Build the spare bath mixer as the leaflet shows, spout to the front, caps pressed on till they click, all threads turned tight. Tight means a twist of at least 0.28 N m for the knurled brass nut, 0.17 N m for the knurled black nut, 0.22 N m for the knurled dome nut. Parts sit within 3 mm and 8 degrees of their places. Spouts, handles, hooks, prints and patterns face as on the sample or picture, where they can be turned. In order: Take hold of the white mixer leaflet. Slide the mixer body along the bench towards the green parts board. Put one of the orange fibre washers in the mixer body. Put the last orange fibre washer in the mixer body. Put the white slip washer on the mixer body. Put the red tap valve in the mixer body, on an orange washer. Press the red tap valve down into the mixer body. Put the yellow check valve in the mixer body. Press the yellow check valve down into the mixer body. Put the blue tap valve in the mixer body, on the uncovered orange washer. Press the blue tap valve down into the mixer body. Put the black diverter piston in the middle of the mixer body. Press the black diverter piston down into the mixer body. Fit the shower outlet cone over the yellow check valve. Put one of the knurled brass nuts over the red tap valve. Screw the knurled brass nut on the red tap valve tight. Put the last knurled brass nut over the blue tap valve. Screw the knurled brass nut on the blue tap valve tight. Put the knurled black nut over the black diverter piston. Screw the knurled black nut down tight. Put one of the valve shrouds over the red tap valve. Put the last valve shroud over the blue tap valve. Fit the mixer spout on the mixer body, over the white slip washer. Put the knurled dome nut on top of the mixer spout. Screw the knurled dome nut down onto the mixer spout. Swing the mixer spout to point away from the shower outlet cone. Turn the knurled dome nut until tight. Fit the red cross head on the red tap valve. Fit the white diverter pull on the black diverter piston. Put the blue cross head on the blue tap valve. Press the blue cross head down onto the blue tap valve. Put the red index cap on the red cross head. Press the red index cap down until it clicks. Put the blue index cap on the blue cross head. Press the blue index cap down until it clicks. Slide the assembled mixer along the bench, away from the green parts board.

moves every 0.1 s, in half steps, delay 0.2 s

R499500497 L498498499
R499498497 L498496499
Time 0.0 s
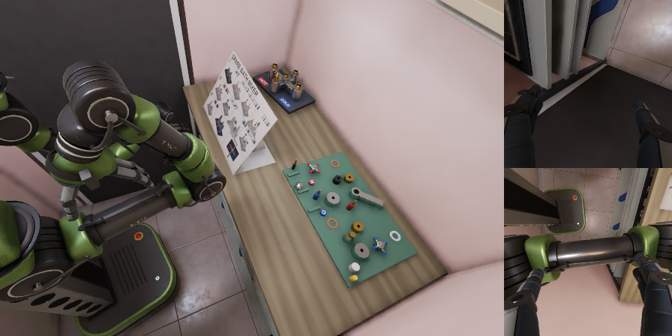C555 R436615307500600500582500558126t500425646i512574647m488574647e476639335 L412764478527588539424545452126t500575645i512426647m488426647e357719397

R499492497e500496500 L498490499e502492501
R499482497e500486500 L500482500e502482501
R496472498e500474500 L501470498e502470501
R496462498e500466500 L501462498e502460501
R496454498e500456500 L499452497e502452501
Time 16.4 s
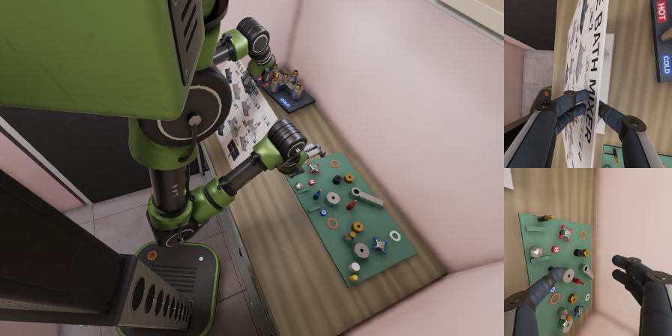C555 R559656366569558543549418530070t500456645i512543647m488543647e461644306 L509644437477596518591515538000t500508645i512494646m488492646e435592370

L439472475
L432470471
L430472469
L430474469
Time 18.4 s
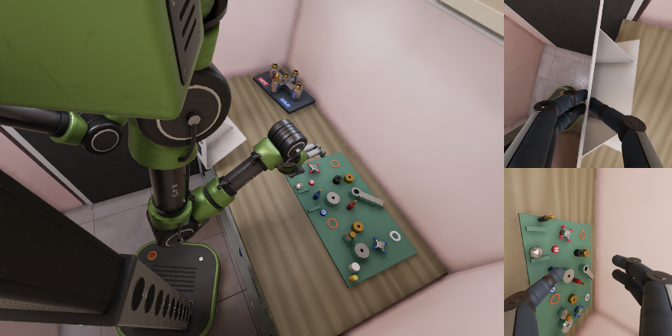C555 R559656366569558543549418530070t500456645i512543647m488543647e461644306 L446629428475596514582513556000t500506643i512493646m488492646e402629360

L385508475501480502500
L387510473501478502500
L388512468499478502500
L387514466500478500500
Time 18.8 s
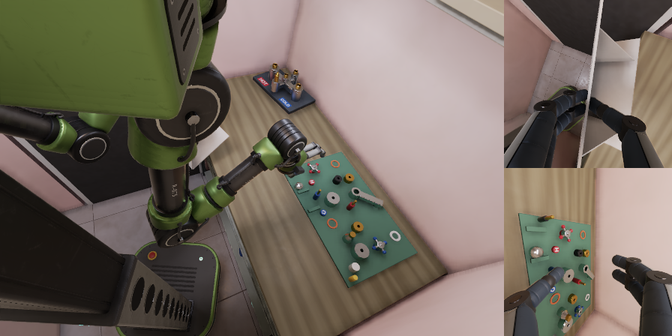C555 R559656366569558543549418530070t500456645i512543647m488543647e461644306 L427630425474596512575513565000t500506643i512493646m488492646e393634356

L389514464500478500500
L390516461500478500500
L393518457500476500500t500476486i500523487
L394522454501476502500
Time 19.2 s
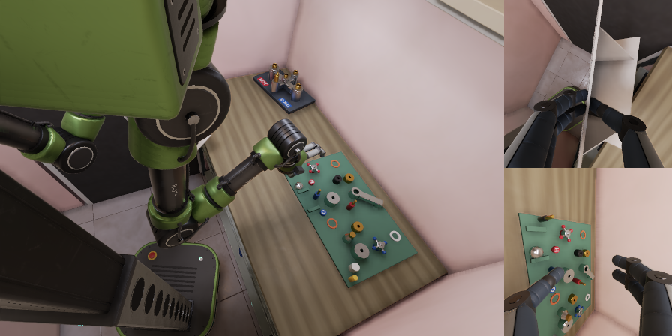C555 R559656366569558543549418530070t500456645i512543647m488543647e461644306 L409633420473596508566513574000t500506643i512493646m488492646e383639350

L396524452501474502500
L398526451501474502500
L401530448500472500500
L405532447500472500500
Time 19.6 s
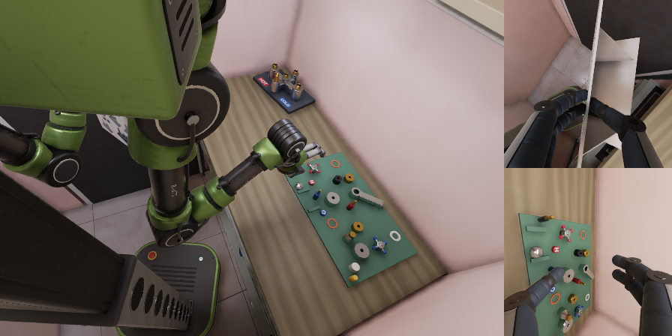C555 R559656366569558543549418530070t500456645i512543647m488543647e461644306 L391637413472596504555513582000t500507644i512493646m488492646e375643341

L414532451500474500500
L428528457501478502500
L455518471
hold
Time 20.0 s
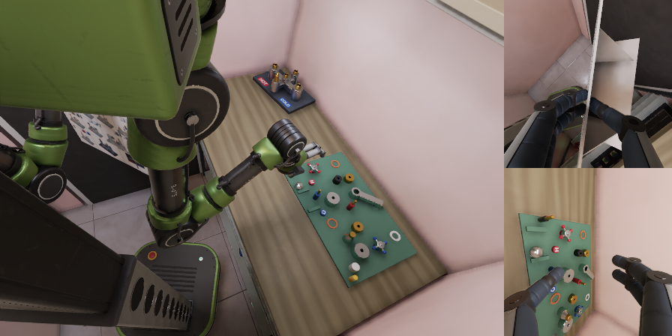C555 R558656366570558543549418530070t500456645i512543647m488543647e461644306 L373643404472596499540513591000t500507644i512493646m488492646e368646325

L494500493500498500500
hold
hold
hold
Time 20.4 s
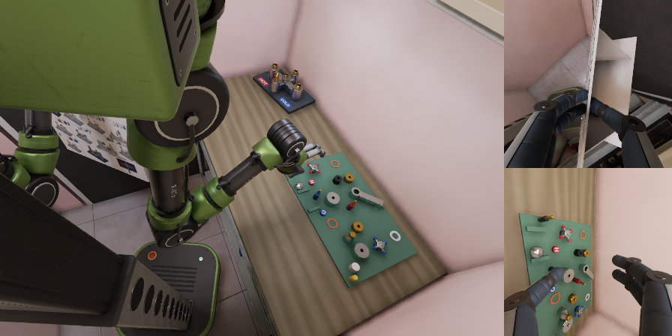C555 R558656366570558543549418530070t500456645i512543647m488543647e461644306 L369645401471596498536513592000t500507644i512493646m488493646e367646322

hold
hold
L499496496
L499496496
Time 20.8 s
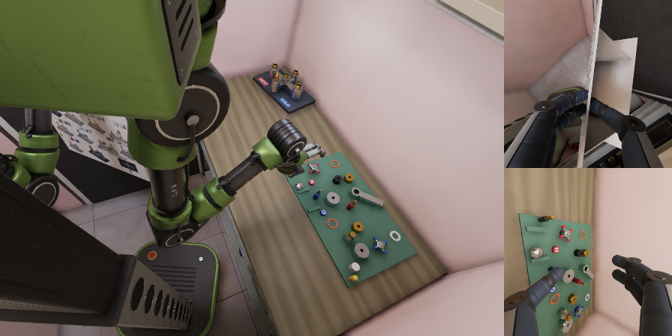C555 R559656366570558543549418530070t500456645i512543647m488543647e461644306 L369645401471596497536513592000t500507644i512493646m488493646e367646322

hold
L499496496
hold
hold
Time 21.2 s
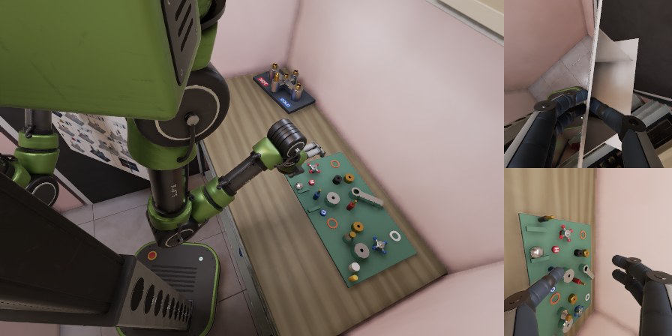C555 R559656366570558543549418530070t500456645i512543647m488543647e461644306 L369645401471596497536513592000t500507644i512493646m488493646e367646322

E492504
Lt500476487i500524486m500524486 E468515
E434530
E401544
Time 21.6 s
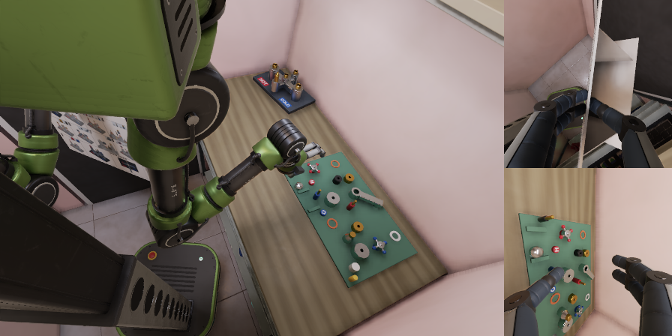C555 R558656366570558543549418530070t500456645i512543647m488543647e461644306 L369645401471596497536513592000t500507644i512493646m488493646e367646322

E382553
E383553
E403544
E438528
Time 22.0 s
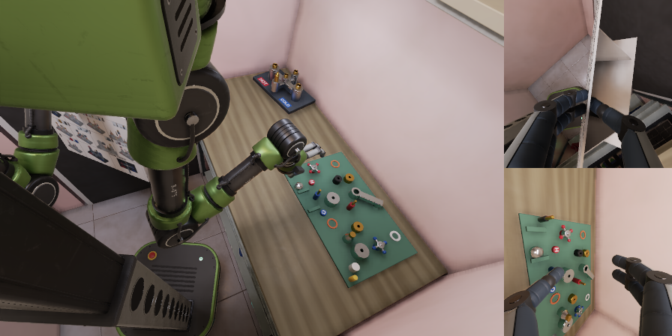C555 R559656366570558543549418530070t500456645i512543647m488543647e461644306 L369645401471596497536513592000t500507644i512493646m488493646e367646322

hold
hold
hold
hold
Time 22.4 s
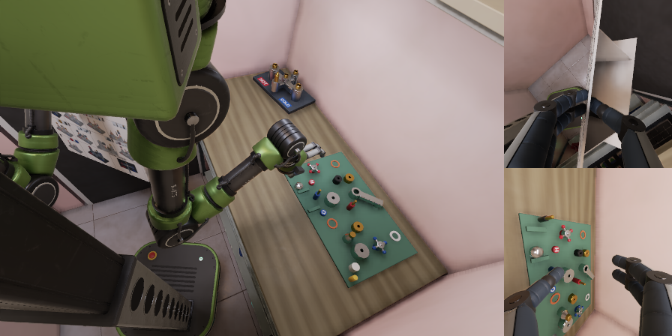C555 R559656366570558543549418530070t500456645i512543647m488543647e461644306 L369645401471596497536513592000t500507644i512493646m488493646e367646322

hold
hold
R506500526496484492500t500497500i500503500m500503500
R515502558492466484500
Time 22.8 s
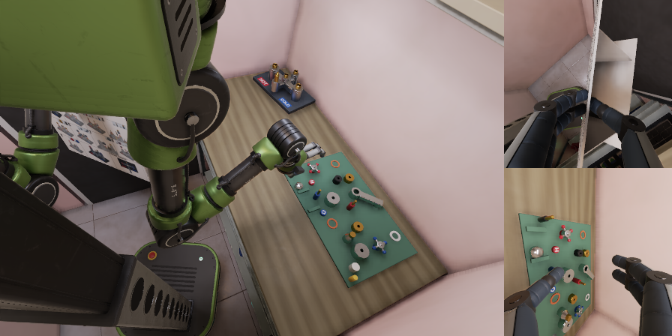C555 R559656366570558543549418530070t500456645i512543647m488543647e461644306 L369645401471596497536513592000t500507644i512493646m488493646e367646322

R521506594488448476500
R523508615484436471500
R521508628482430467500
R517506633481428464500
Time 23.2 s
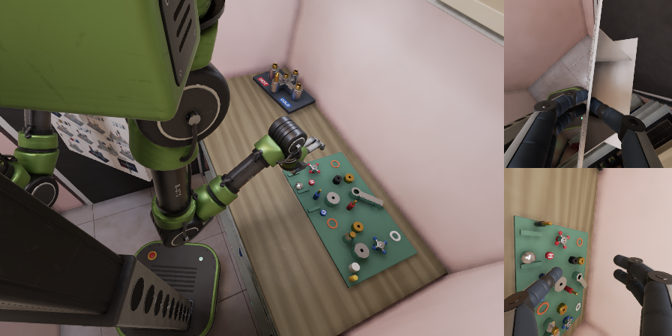C555 R560656374566555551538417540075t500454645i512545647m488545647e465645307 L369645401471596497536513592000t500507644i512493646m488493646e367646322

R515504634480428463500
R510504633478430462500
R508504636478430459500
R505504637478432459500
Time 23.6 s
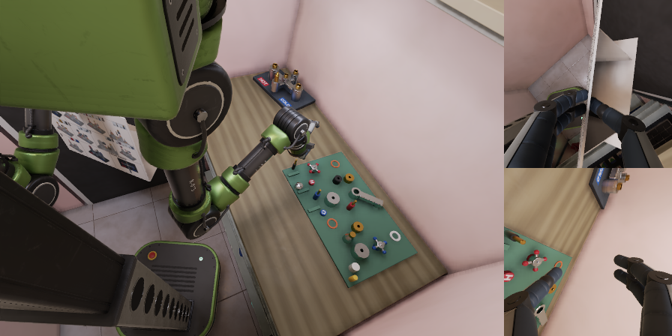C555 R563658396552550569502418558075t500453645i512545647m488545647e475646313 L369645401471596497536513592000t500507644i512493646m488493646e367646322

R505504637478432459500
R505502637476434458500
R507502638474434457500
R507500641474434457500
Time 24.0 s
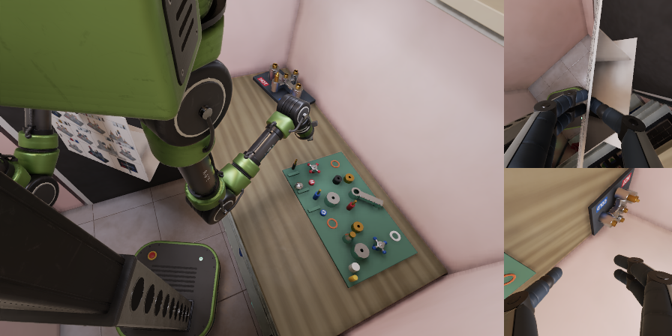C555 R564659423531550580455433559075t500453645i512545647m488545647e487645327 L369645401471596497536513592000t500507644i512493646m488493646e367646322

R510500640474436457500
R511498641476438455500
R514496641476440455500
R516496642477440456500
